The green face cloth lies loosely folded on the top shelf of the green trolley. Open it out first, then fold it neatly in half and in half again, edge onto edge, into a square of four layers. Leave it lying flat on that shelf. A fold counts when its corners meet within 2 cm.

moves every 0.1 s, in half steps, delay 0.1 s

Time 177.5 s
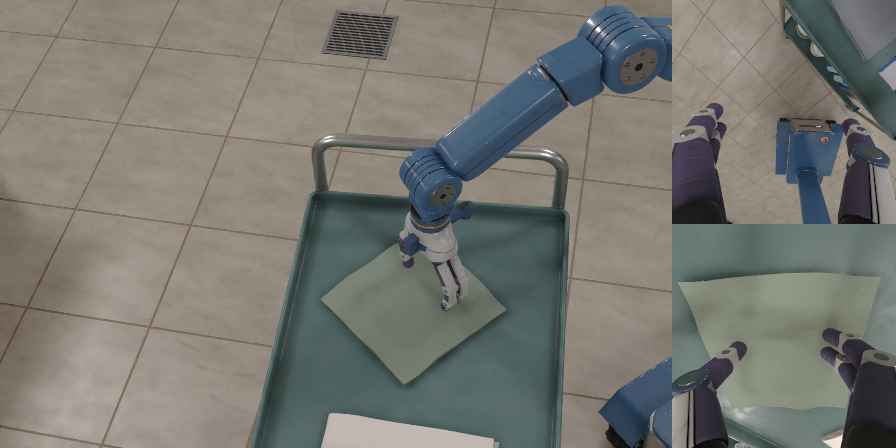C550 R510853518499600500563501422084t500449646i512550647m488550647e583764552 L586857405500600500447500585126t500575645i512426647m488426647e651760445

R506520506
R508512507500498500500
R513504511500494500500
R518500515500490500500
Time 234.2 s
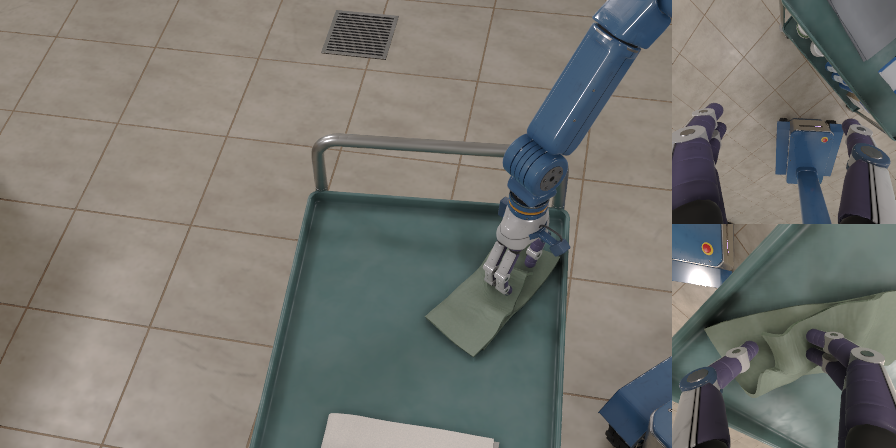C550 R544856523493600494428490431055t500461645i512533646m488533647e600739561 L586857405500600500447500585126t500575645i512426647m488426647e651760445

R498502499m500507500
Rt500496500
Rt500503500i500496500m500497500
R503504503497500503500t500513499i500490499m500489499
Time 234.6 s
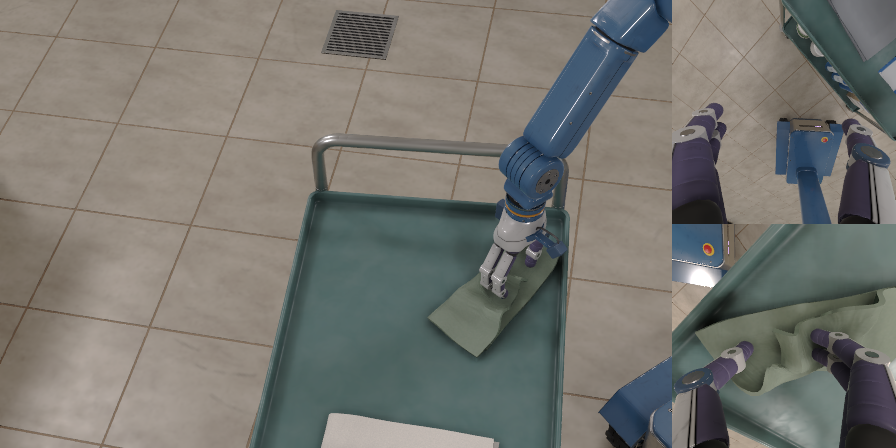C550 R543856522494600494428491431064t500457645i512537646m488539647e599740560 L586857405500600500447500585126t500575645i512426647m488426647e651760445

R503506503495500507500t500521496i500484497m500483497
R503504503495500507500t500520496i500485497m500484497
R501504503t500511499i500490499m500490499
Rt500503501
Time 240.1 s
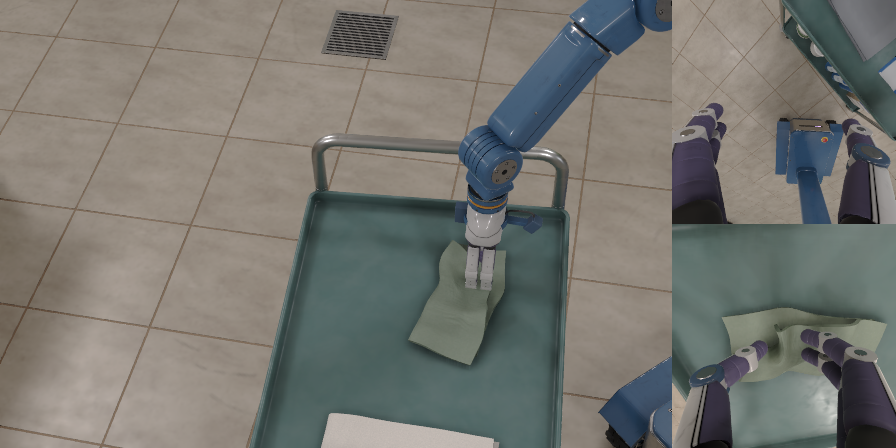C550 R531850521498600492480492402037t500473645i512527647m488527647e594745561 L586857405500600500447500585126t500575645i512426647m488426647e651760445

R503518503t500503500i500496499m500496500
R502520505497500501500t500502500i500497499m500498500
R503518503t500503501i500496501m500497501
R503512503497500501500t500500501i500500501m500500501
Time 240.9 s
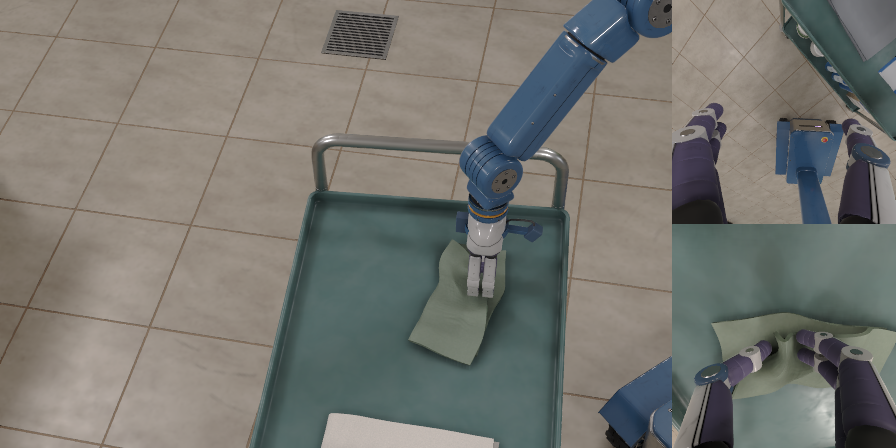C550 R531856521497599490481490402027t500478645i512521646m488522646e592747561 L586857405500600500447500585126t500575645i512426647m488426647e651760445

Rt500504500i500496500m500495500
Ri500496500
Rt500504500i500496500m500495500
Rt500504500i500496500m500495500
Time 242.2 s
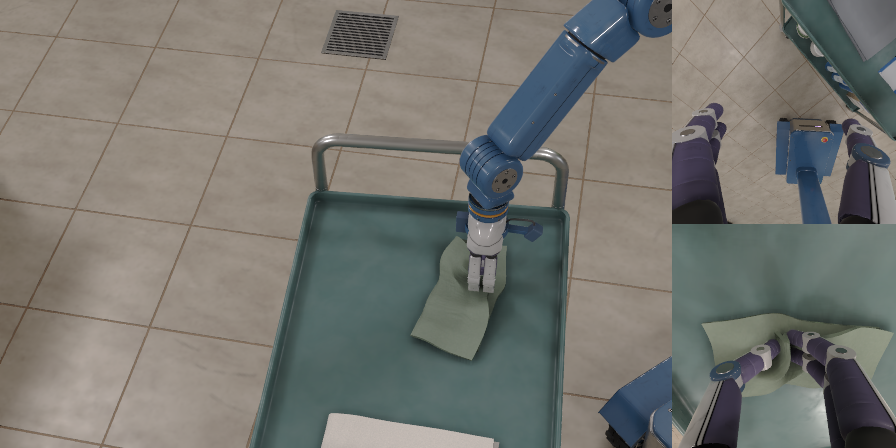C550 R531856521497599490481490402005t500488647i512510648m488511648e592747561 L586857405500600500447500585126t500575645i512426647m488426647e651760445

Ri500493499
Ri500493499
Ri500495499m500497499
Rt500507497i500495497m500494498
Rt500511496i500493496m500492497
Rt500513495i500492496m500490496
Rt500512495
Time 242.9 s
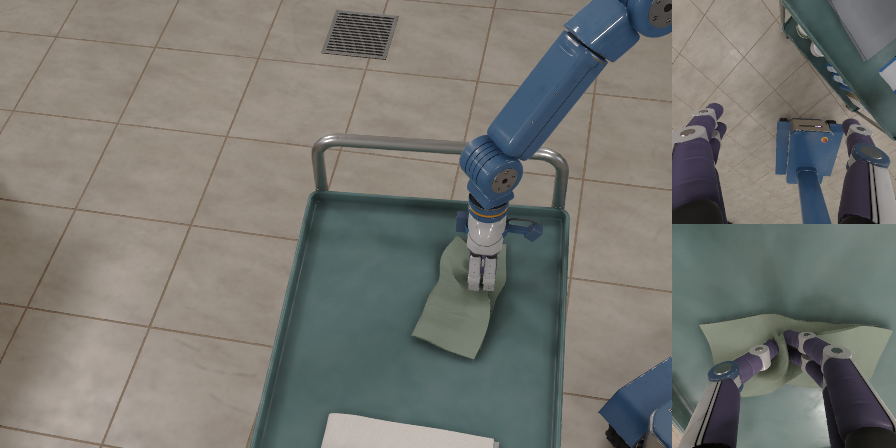C550 R531856521497599490481490402004t500487646i512506647m488509647e592747561 L586857405500600500447500585126t500575645i512426647m488426647e651760445

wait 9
R503492503t500513494i500491496m500490496
R503486503t500514494i500490496
R505480504m500490496
R507476505
R510472508
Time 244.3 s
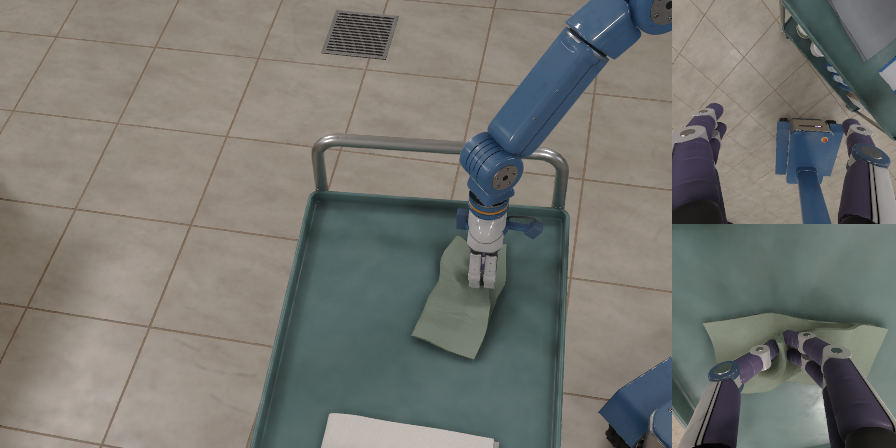C550 R531854521497599490481490402003t500487646i512506647m488509647e593746561 L586857405500600500447500585126t500575645i512426647m488426647e651760445

R511472510
R512474513
R514478514
R512484513
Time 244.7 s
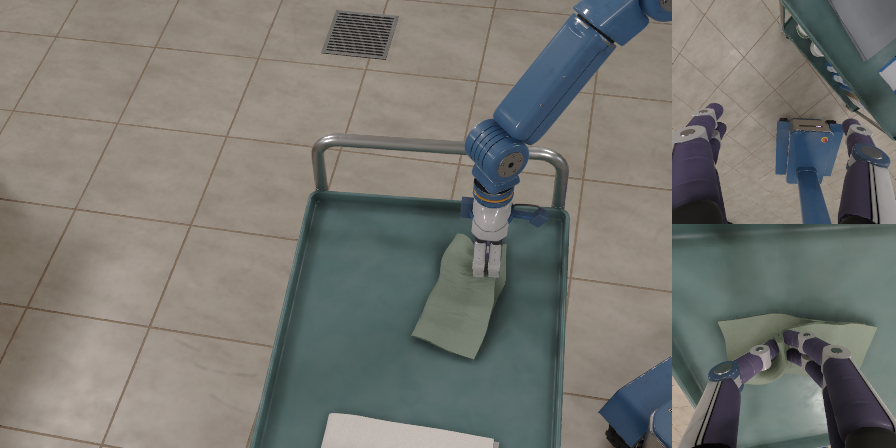C550 R533848522497599490481490402003t500487646i512506647m488509647e596742564 L586857405500600500447500585126t500575645i512426647m488426647e651760445

R509488512
hold
hold
R503498503
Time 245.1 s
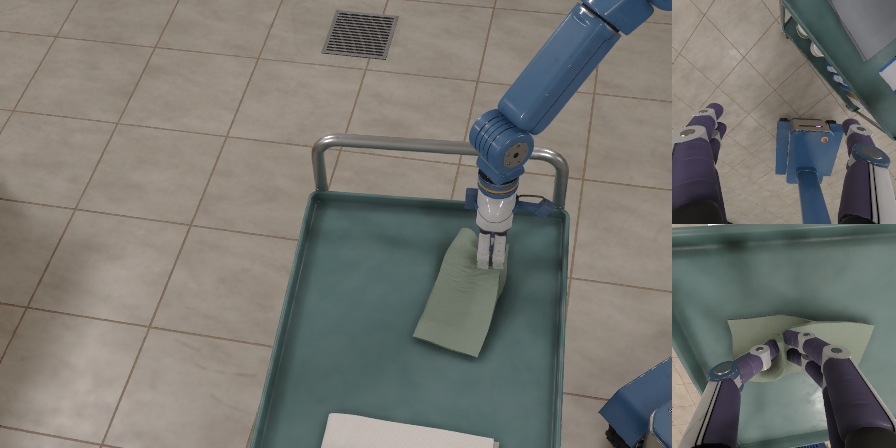C550 R535846524497599490481490402003t500487646i512506647m488509647e597740566 L586857405500600500447500585126t500575645i512426647m488426647e651760445

hold
R503496503
R503490503
R503482503
R502478505
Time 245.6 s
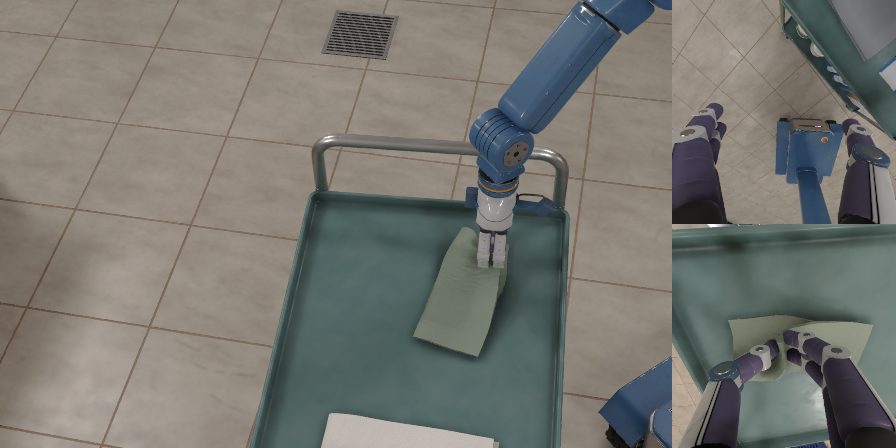C550 R535845524497599490481490402003t500487646i512506647m488509647e597740566 L586857405500600500447500585126t500575645i512426647m488426647e651760445

R502478507
R501480509
R503484510
R505488510
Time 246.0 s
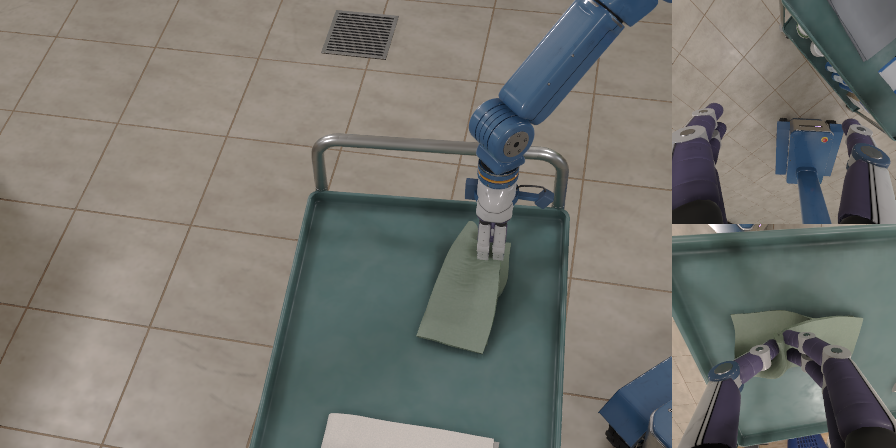C550 R534841524497599490481490402003t500487646i512506647m488509647e599738568 L586857405500600500447500585126t500575645i512426647m488426647e651760445

R507492511
R505494508
hold
hold
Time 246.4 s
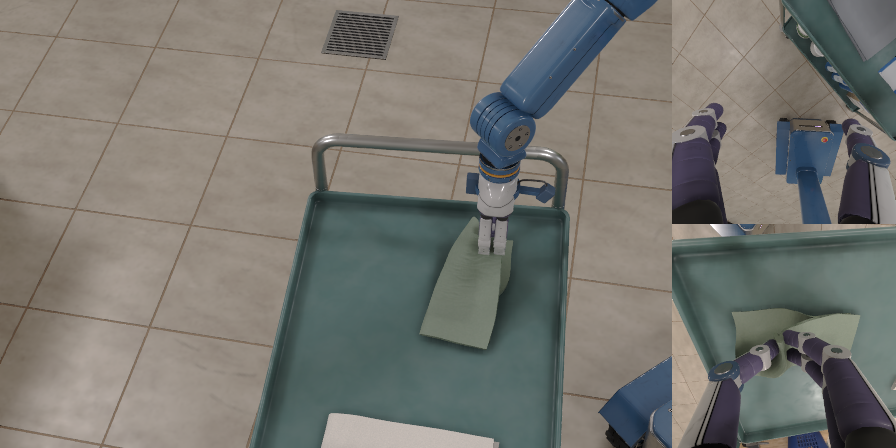C550 R535840526497599490481490402003t500487646i512506647m488509647e599737570 L586857405500600500447500585126t500575645i512426647m488426647e651760445

hold
R506506506511502498500
R510512508525502496500
R511516506532500494500
R511518504532500494500
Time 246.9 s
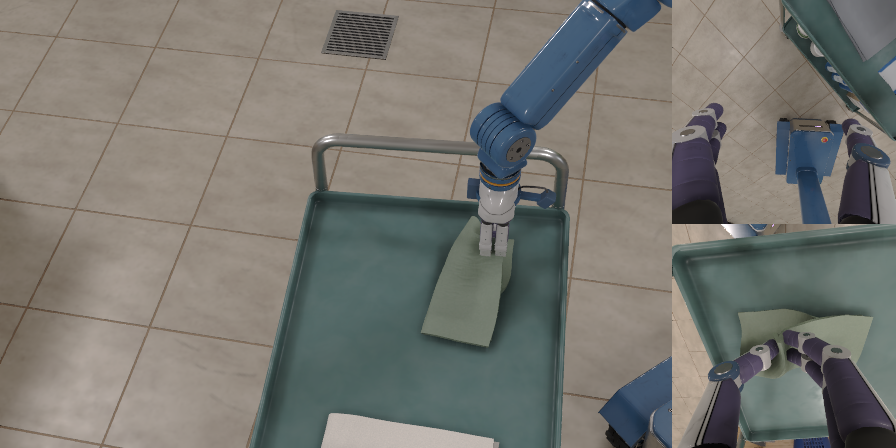C550 R536842527499600502481502402003t500487646i512506647m488509647e599738565 L586857405500600500447500585126t500575645i512426647m488426647e651760445

R512518507532500494500
R512518509532500494500
R512520507532500493500
R511520504532502493500
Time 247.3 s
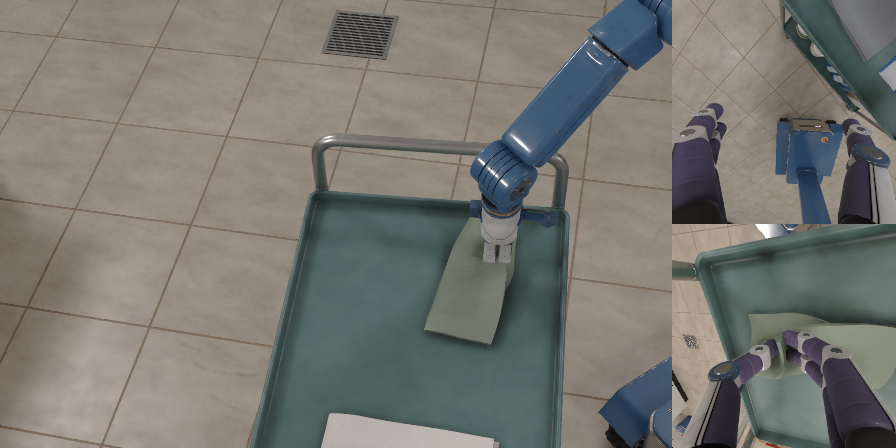C550 R538846528504597526482526405003t500487647i512505647m488508647e598744552 L586857405500600500447500585126t500575645i512426647m488426647e651760445

R511518504532502494500
R511516506527500497500t500514494
R508508507516500497500t500507496i500500498m500499498
R506498506504500499500t500493498i500514500m500512500
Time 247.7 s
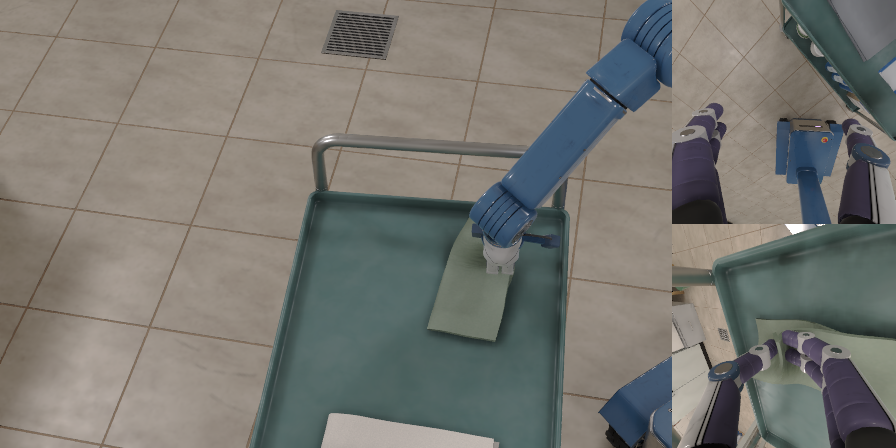C550 R540850529508589545482546413003t500486647i512505647m488508646e596752542 L586858405500600500447500585126t500575645i512426647m488426647e651760445

Rt500483498i500524500m500521500
R504494506t500481500i500524501m500522501
Rt500488500i500515500m500513500
R502494505i500506500
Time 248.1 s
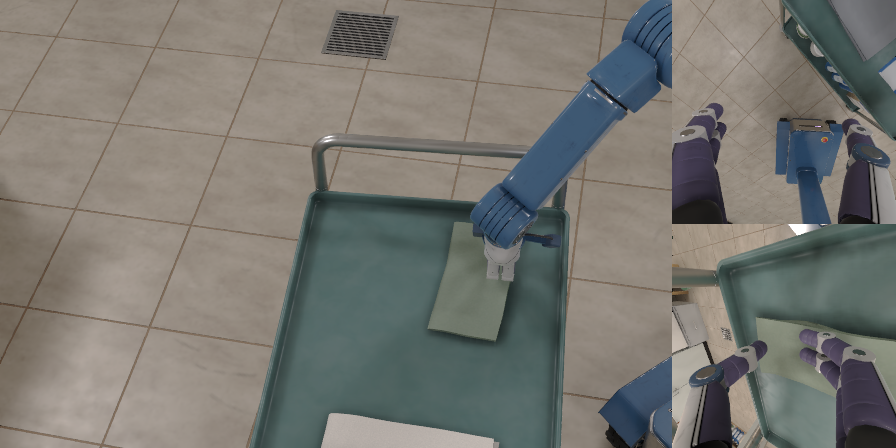C550 R540849530508589546482547413040t500470645i512528647m488528647e596752542 L586857405500600500447500585126t500575645i512426647m488426647e651760445

R502494507t500499500
R504494508
hold
R504494506
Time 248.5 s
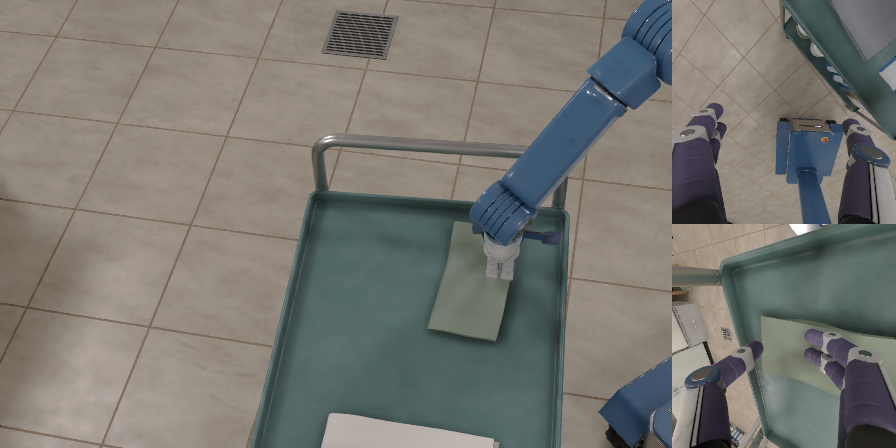C550 R540849531508589546482546413045t500468645i512531647m488530646e596751542 L586857405500600500447500585126t500575645i512426647m488426647e651760445

hold
R504496506
R504496506
R502492505t500494500i500506500m500506500
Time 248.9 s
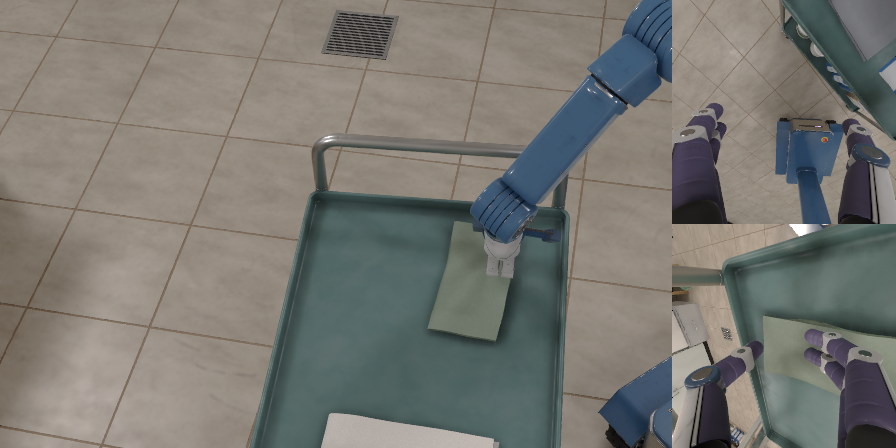C550 R540848531508589546482546413045t500468645i512531647m488530646e597751543 L586857405500600500447500585126t500575645i512426647m488426647e651760445

R499482502491500501500t500483500i500517500m500518500
R495474496482500504500
R489470490475500506500m500511500
R485472484472500507500
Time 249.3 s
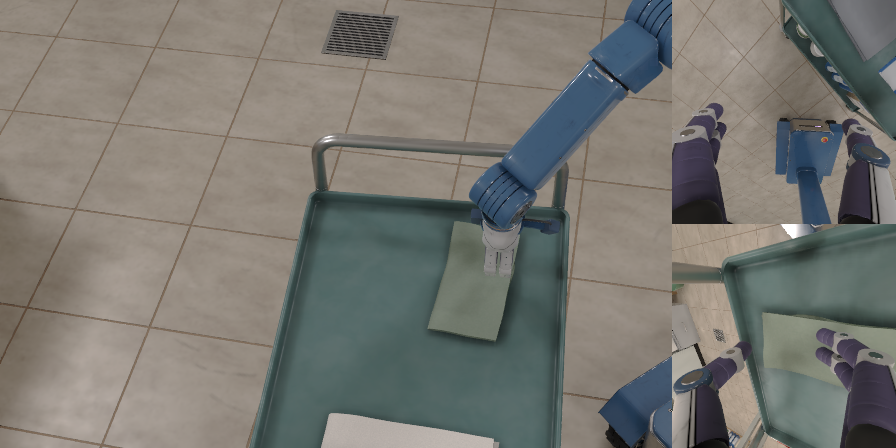C550 R539845530507592538482538409075t500453645i512545647m488546647e598748546 L586857405500600500447500585126t500575645i512426647m488426647e651760445

R483482477470500506500
R482492472470500506500i500501500
R483498470470498506500
R483498470470500506500
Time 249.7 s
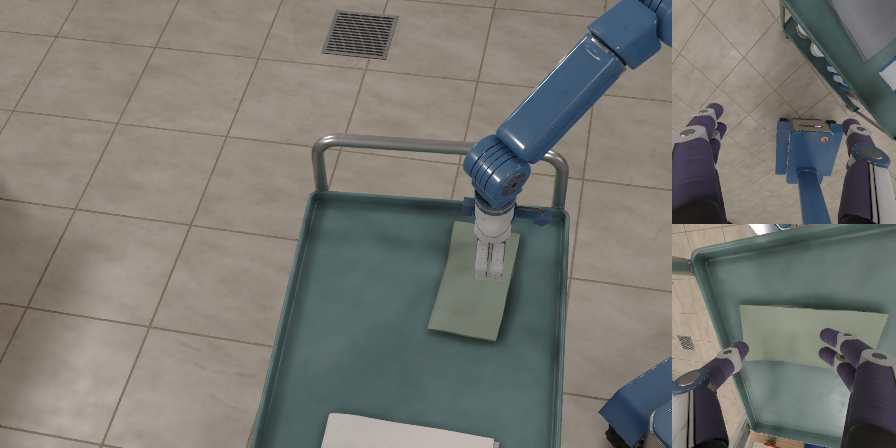C550 R534842524502599517481517403079t500451645i512547647m488548647e598744552 L586857405500600500447500585126t500575645i512426647m488426647e651760445

R487496476475500504500
R491498484482500504500
R496498492489500502500
hold
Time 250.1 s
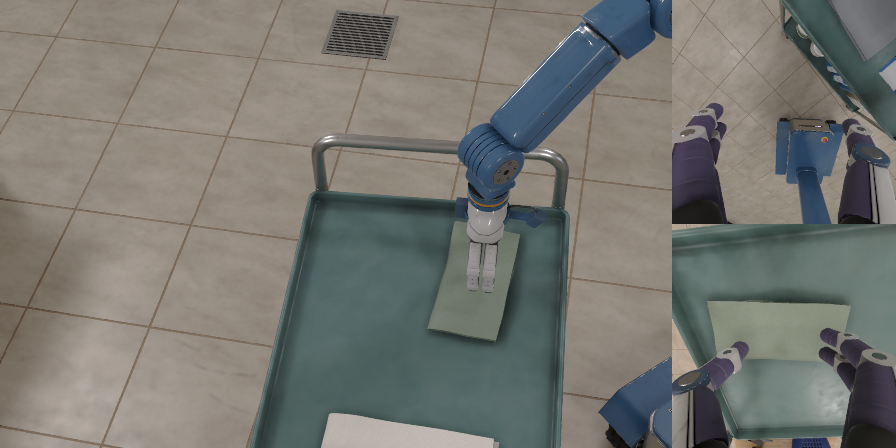C550 R531842519499600501481500402079t500451645i512547647m488548647e597743556 L586857405500600500447500585126t500575645i512426647m488426647e651760445

hold
hold
R501512509499504502500t500499500i500502500m500501500
R498526516499506502500
R498536523500508500500t500499500i500501500
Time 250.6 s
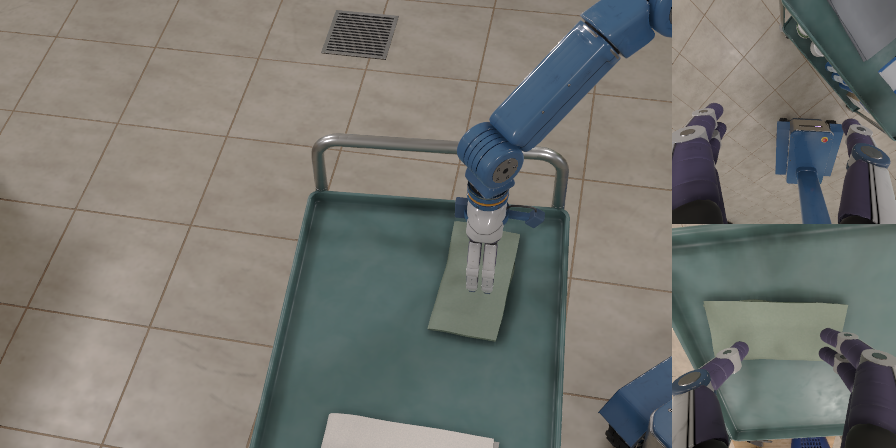C550 R531843519499600499480499402080t500451645i512548647m488548647e597743557 L586857405500600500447500585126t500575645i512426647m488426647e651760445

R498540525498510499500m500501500
R498540518497508501500
R500538513
R502530507
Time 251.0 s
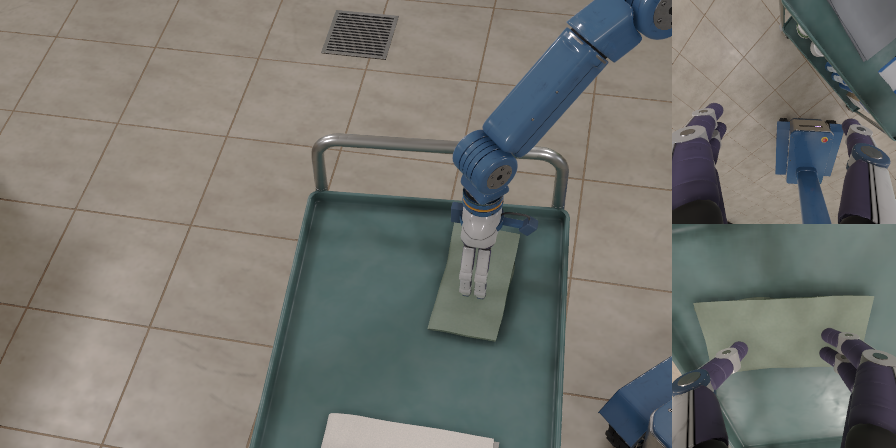C550 R530852523499600498474498403081t500450645i512549647m488549647e593747559 L586857405500600500447500585126t500575645i512426647m488426647e651760445

R503522503
R503510503
hold
hold
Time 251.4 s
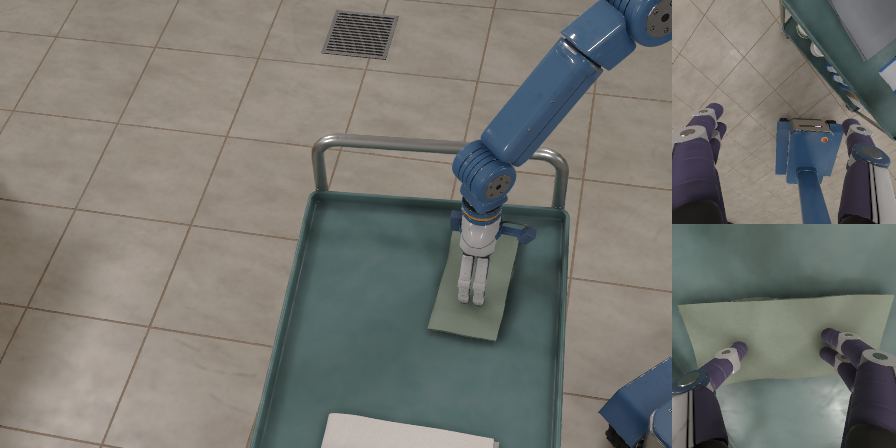C550 R529856523499600498474498404082t500450645i512549647m488549647e591749559 L586857405500600500447500585126t500575645i512426647m488426647e651760445

R503504503
hold
Rt500501500m500499500
R504504506497502501500t500508500i500494500m500494500
R505504508t500515500i500489500m500489500
R505504510498500499500t500523498i500482499m500483499
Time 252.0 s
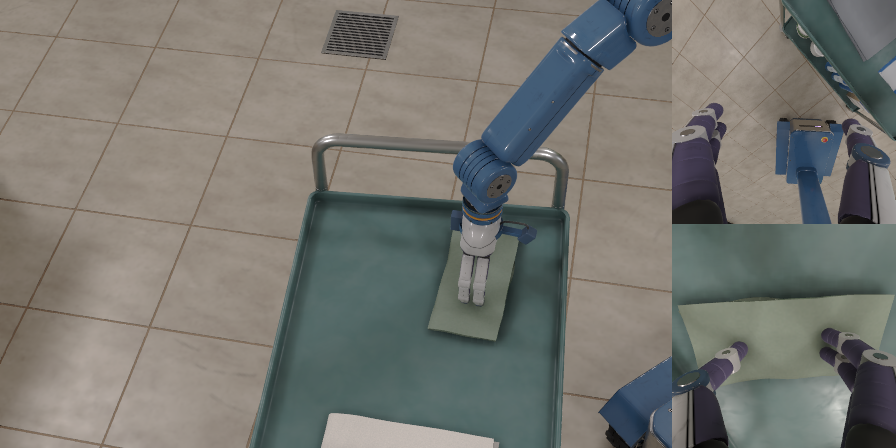C550 R529856523498600498473497404080t500451645i512548647m488548646e591749559 L586857405500600500447500585126t500575645i512426647m488426647e651760445

R503504510t500524496i500481498m500481498
R504504508t500518497i500484498m500484498
R505502508t500509499i500490499
R505502510499500502500t500499501i500498500m500498500
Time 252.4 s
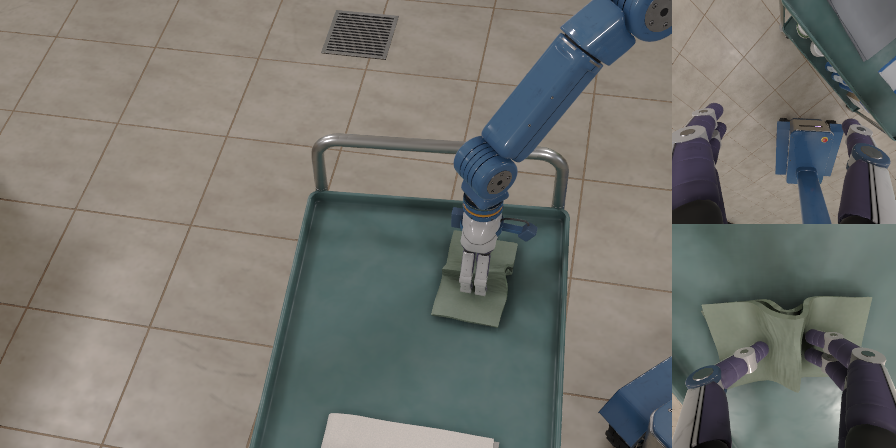C550 R530857524499600497473496404035t500477642i512529645m488528645e591748561 L586857405500600500447500585126t500575645i512426647m488426647e651760445

R505502510497500501500t500491502i500504501m500505501
R505502510t500484503i500509502m500510502
R505502510t500487503i500507502m500507502
R505502510t500489502i500506501m500506501
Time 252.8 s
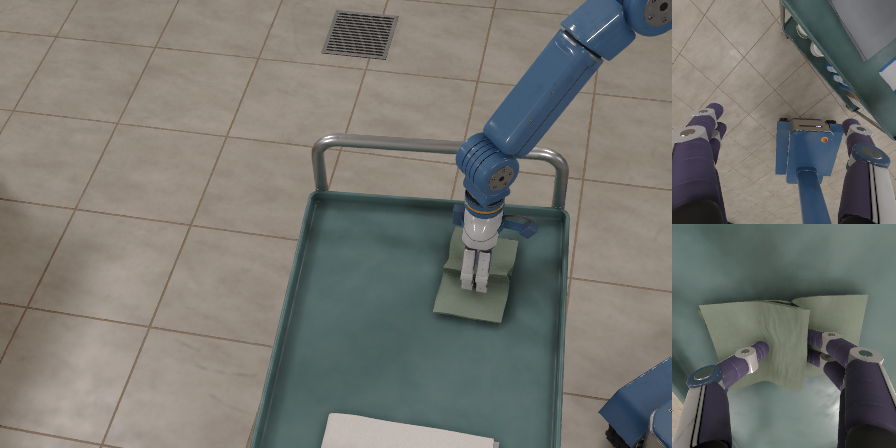C550 R530857526498600495474495404040t500473643i512530646m488530646e591748563 L586857405500600500447500585126t500575645i512426647m488426647e651760445

R505504510t500492502
R504504508498500499500t500493502
Rt500494502
Rt500494501
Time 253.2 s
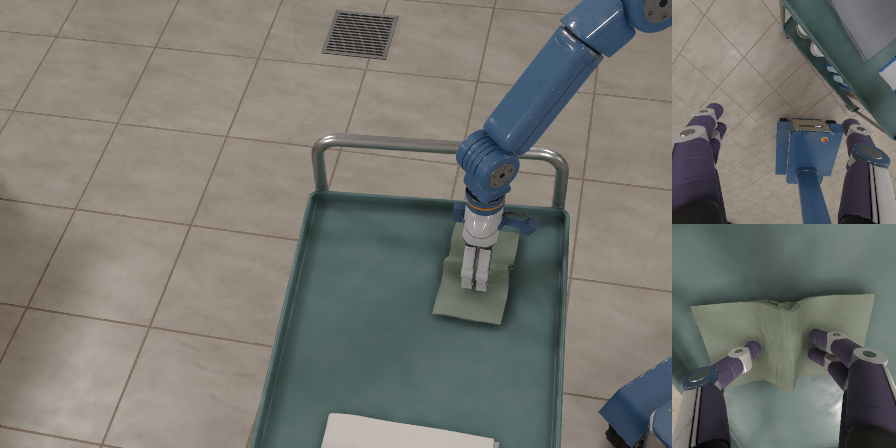C550 R530856526498600495474495404053t500465645i512535647m488535646e591747564 L586857405500600500447500585126t500575645i512426647m488426647e651760445

hold
Rt500498500
R504506508t500506499i500496499m500496499
R505506510500500500500t500513498i500491499m500491499
Rt500516497i500488498m500488498
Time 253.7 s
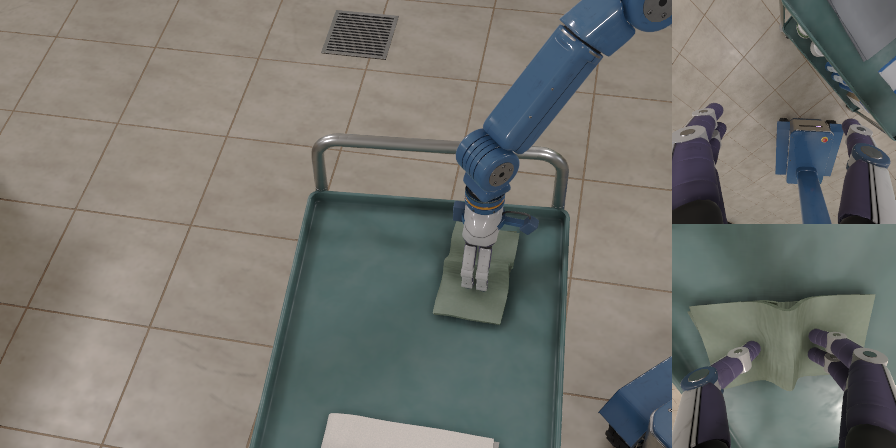C550 R531856527498600495474495404051t500466645i512534646m488534646e591747564 L586857405500600500447500585126t500575645i512426647m488426647e651760445

R504504508t500515497i500488498m500488498
R504504508t500512497i500489498m500489498
R505502508t500509498i500490499m500491499
R505500510i500491499m500492499
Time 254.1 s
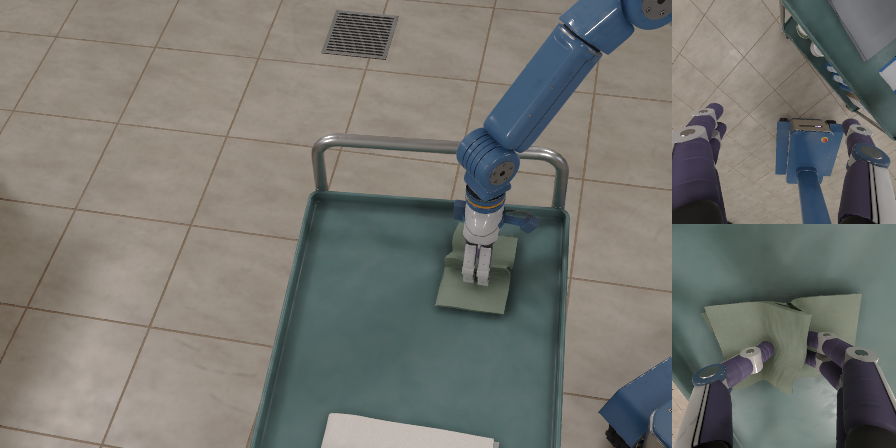C550 R531857528498600495474495404024t500481642i512523645m488522644e591747565 L586857405500600500447500585126t500575645i512426647m488426647e651760445

R505500510t500506499m500493499
R503502510t500506499i500493499m500493499
R503500510i500494499m500493499
R505500510t500506499i500493499m500493499
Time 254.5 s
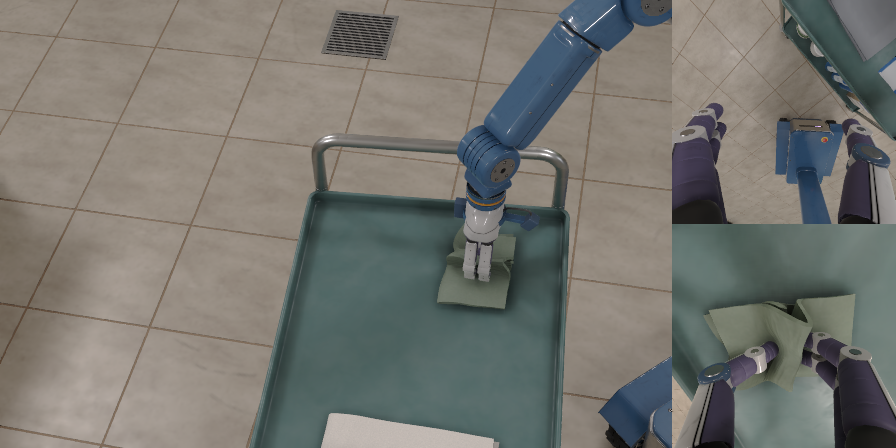C550 R531857529498600495474494404015t500486642i512518645m488518645e591747566 L586857405500600500447500585126t500575645i512426647m488426647e651760445

Rt500505500i500494499
R504500508t500502500i500496500m500495499
Rt500503500m500494499
Rt500508498i500492498m500490498
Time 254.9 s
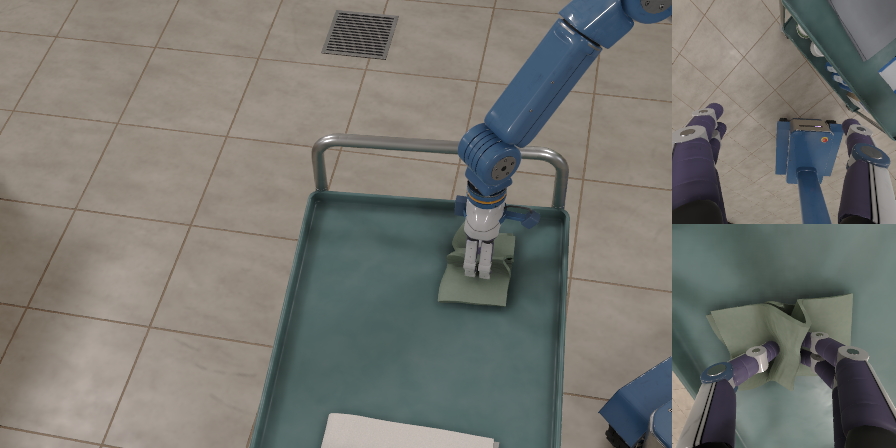C550 R531856530498600495474494404014t500486643i512517645m488518646e591746567 L586857405500600500447500585126t500575645i512426647m488426647e651760445

Rt500509497i500491497m500490497
Rt500509496i500490497m500489496
Rt500509496
Rm500490497
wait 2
R503496503t500509497
R503490503i500493498
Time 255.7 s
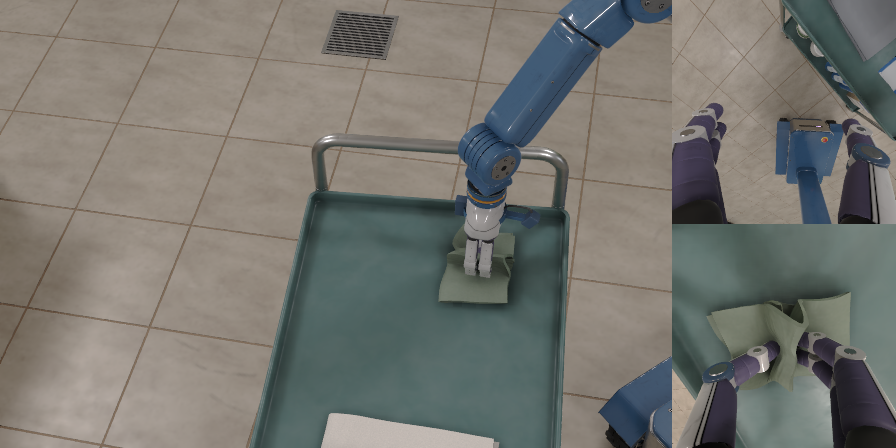C550 R531856530498600495474494404010t500487643i512514645m488515645e591746567 L586857405500600500447500585126t500575645i512426647m488426647e651760445

R503484503t500508497m500492498
R502478505t500509497i500493498
R502472505m500492498
R503470503
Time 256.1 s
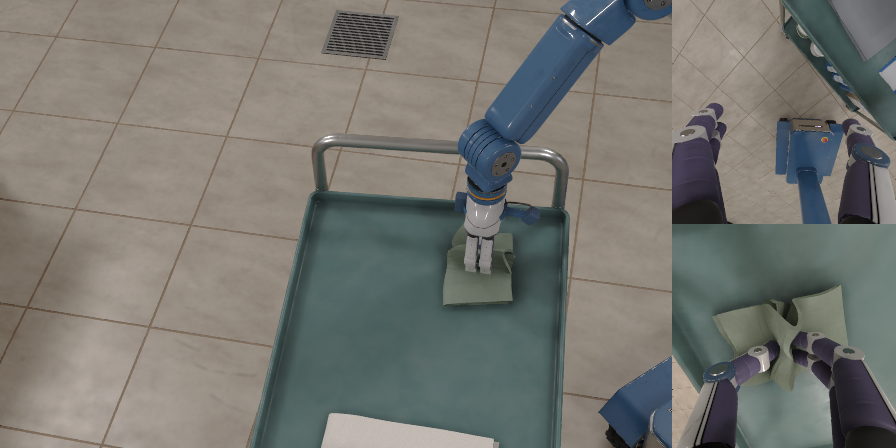C550 R531854530498600495474495404009t500488643i512513645m488514645e592745568 L586857405500600500447500585126t500575645i512426647m488426647e651760445

R503468503i500493498
R503468503m500491497
R503470503t500509496
R503474503
